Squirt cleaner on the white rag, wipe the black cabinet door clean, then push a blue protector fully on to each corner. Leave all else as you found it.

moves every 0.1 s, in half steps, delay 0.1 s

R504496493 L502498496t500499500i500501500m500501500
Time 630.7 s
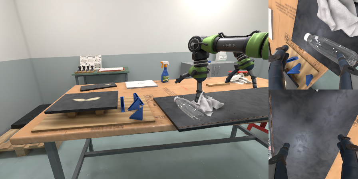C518 R667561446500600500454500589126t500425646i512574647m488574647e701474392 L570558415478588542540548422126t500575645i512426647m488426647e616496328

L500492496507490490500t500491500i500509500m500509500
L500484491519472476500t500488500i500512500m500512500
L498484486529456461500t500489500i500511500m500511500
L501492480536448453500t500489500i500511500m500511500
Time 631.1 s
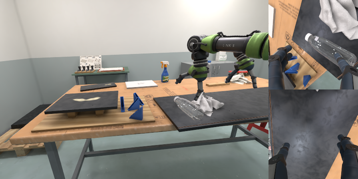C518 R667561446500600500454500589126t500425646i512574647m488574647e701474392 L570557415480587545550549428111t500565646i512436647m488436647e615496327

L500500478540446449500t500492500i500506500m500506500
L504506475540446449500t500492501i500506501m500506501
L505508473540444449500t500498500i500503500m500503500
R505496496 L508508472540444449500t500497499i500504499m500504499
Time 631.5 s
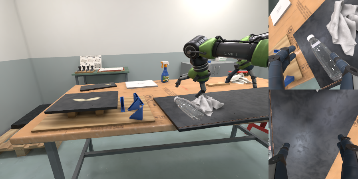C518 R667561446500600500454500589126t500425646i512574647m488574647e701474392 L571557412488580558580543458093t500555646i512445647m488445647e614502317

L508508472540444449500t500499500i500501500m500501500
L508508471540444449500t500484499i500511500m500511500
L508506468540444449500t500499500i500501500m500501500
L509504466538444448500
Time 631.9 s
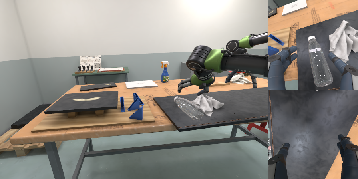C518 R667561446500600500454500589126t500425646i512574647m488574647e701473392 L572558408489570571597523493077t500546646i512452647m488452647e617509306

L508502472531454457500t500507500
hold
L504498493510486489500
Li500499500m500499500
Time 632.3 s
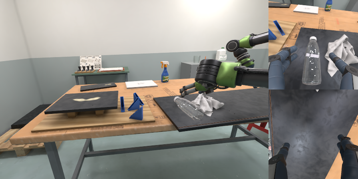C518 R667560446500600500454500589126t500425646i512574647m488574647e701473393 L572559405485561578598501518086t500552646i512449647m488449647e622514296

hold
hold
L502528505t500496500i500504500m500504500
L500560513
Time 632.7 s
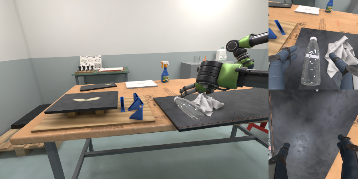C518 R667561446500600500454500589126t500425646i512574647m488574647e701473393 L572559405484560578598500519087t500552646i512448647m488448647e623515295

L499584520500498500500t500496500i500505500m500505500
L497592523t500496500i500505500m500505500
L497588523i500502500m500502500
L499580520t500486499i500510500m500510500
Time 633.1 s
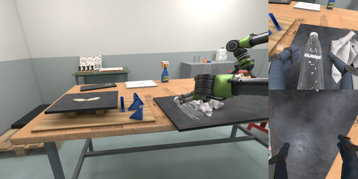C518 R667561446500600500454500589126t500425646i512574647m488574647e701473393 L572572408484560578598500520076t500547646i512454647m488454647e620513299

L501556512t500497500i500503500m500503500
Lt500502500i500500499m500500499
Li500497500m500497500
hold
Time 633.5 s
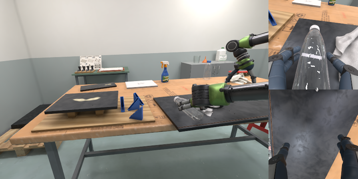C518 R667561446500600500454500589126t500425646i512574647m488574647e701473392 L572581411484560578598500520069t500544646i512458646m488458646e616509305

hold
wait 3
L504496497
hold
hold
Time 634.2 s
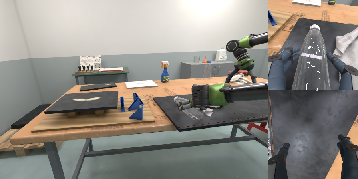C518 R667561446500600500454500589126t500425646i512574647m488574647e701473393 L572581411484560578598500520072t500545646i512456647m488456647e615509305

hold
Lt500496500i500504500m500504500
Lt500488500i500512500m500512500
Lt500488500i500512500m500512500
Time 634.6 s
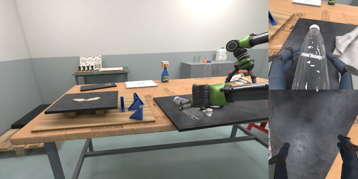C518 R667561446500600500454500589126t500425646i512574647m488574647e701473393 L572581410484560578598500520068t500543646i512458647m488458647e616509305

Lt500497500i500507500m500507500
Lt500496499i500502499m500502499
Lt500492498i500505499m500504499
L503494499501500503500t500488498i500507499m500507499
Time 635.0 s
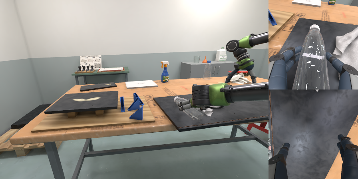C518 R667561446500600500454500589126t500425646i512574647m488574647e701473393 L572581410484560578598500520060t500540646i512462647m488462647e616509305

L504482497496500521500i500508499
L505466498492500541500t500489499i500510499m500510499
L507456499487500565500i500511499
L509452500484500579500t500489499m500510499
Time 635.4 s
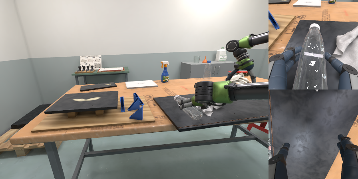C518 R667561446500600500454500589126t500425646i512574647m488574647e701473393 L572579410477560577597513520056t500537645i512463647m488463647e619511302

L510450498484500588500t500489498
L511450497483502590500
L514450494482506592500
L518450491482510592500
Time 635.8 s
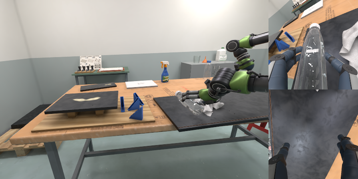C518 R667561446500600500454500589126t500425646i512574647m488574647e701473392 L573572410451550571581557515055t500537645i512465647m488465647e629516296

L523448487478516590500
L529448479477522587500
L538448470471530582500
L548452459465538576500
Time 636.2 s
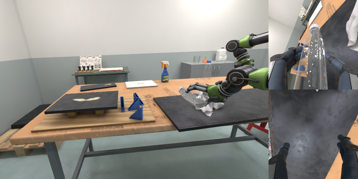C518 R667561446500600500454500589126t500425646i512574647m488574647e701473393 L576564408438531572545590500054t500537645i512465647m488465647e637518290

L562458449455548560500
L575468437447554547500
L586476430439558531500
L587482428438558524500
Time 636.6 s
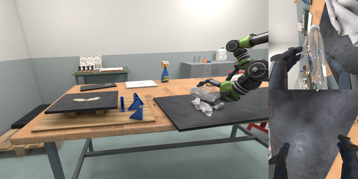C518 R667561446500600500454500589126t500425646i512574647m488574647e701473393 L586557401448530580509595470054t500537645i512465647m488465647e642520281

L566488446454542515500
hold
L515498488489510503500
hold
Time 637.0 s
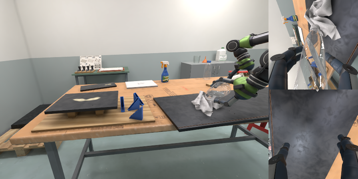C518 R667561446500600500454500589126t500425646i512574647m488574647e701473393 L596556393463546580492585448054t500537645i512465647m488465647e644520274

hold
hold
Lt500481496i500513497m500513497
Lt500471492i500521495m500521495
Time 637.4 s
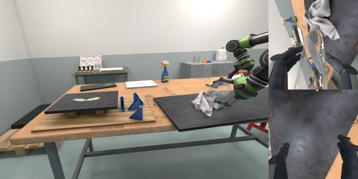C518 R667561446500600500454500589126t500425646i512574647m488574647e701473393 L596556393463547580491584447054t500537645i512465647m488465647e644520275

Lt500471491i500522494
Lt500470491i500524494m500523494
Lm500524494
hold
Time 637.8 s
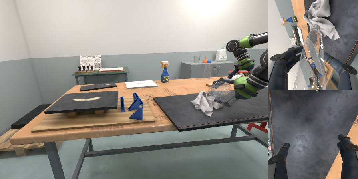C518 R667561446500600500454500589126t500425646i512574647m488574647e701473393 L596556393463547580491584447050t500533644i512467646m488466646e644520275

hold
hold
hold
hold
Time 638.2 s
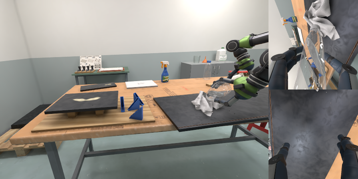C518 R667561446500600500454500589126t500425646i512574647m488574647e701473393 L596556393463547580491584447049t500533644i512467646m488467646e644520275

hold
hold
hold
hold
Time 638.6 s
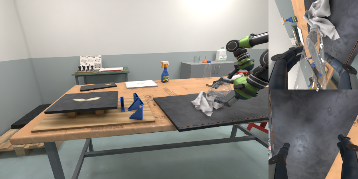C518 R667561446500600500454500589126t500425646i512574647m488574647e701473393 L596556393463547580491584447049t500533644i512467646m488467646e644520275

hold
hold
hold
Lt500475494i500520495m500521495
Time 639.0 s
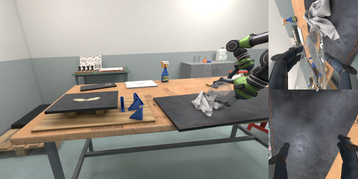C518 R667561446500600500454500589126t500425646i512574647m488574647e701473393 L596556393463547580491584447049t500533644i512467646m488467646e644520275

Lt500481496i500516496m500516496
Lt500484497i500513497m500513497
L497498501505496498500t500487498i500511498m500511498
L475502518522482493500t500488498i500509498m500510498
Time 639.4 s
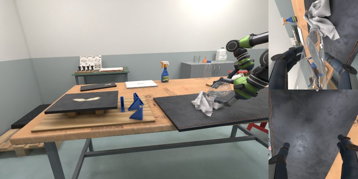C518 R667561446500600500454500589126t500425646i512574647m488574647e701473393 L596556393463547580491584447051t500535645i512467647m488467646e644520275

L448506539538466488500t500489498i500508498m500508498
L429508555554452483500t500489499i500507499m500507499
L420512562558446478500t500490499
L425518558555446468500t500490499i500507499m500507499
